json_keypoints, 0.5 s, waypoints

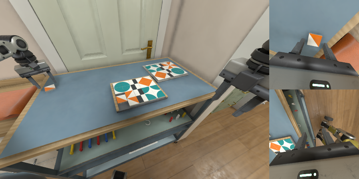R 340 -229 154, 0 0 -100, -87 -49 0, 52. L 431 577 52, 0 0 -100, -79 61 0, 63. Base. Head 10 42. Camera 122 15 368, 73 13 -67, 17 -98 0
{"right": {"points": [339.9, -229.4, 273.5, 371.1, -211.7, 153.4, 308.0, -247.1, 153.6]}, "left": {"points": [430.9, 576.1, 172.0, 398.0, 602.1, 52.0, 463.9, 551.0, 51.9]}, "base": [0.0, 0.0, 0.000], "head": [0.174, 0.734]}

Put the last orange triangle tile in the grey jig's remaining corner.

{"right": {"points": [339.9, -229.5, 273.5, 371.1, -211.7, 153.4, 308.0, -247.2, 153.6]}, "left": {"points": [428.9, 577.0, 145.8, 396.2, 602.0, 25.6, 462.1, 550.9, 26.0]}}
